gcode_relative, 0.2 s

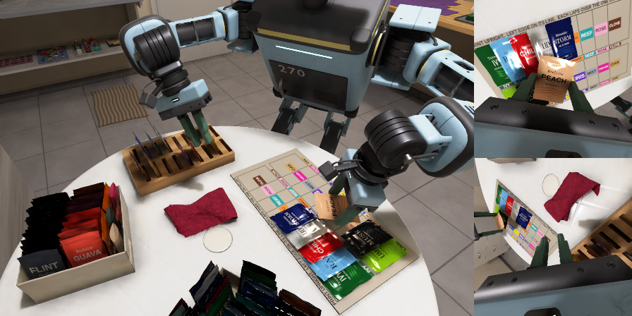R 592 -69 170, 2 45 -89, 32 -85 -42, 19. L 542 246 86, -5 -22 -98, -86 -49 15, 63. Base. Camera 991 267 570, -64 -39 -66, -52 85 0

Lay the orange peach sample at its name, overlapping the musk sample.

T1 G91 G1 X4.1 Y-52.4 Z-11.0 A-4.3 B-0.2 C9.6 S19.2
T2 G91 G1 X-13.7 Y16.9 Z-16.3 A8.1 B-2.1 C12.7 S60.2
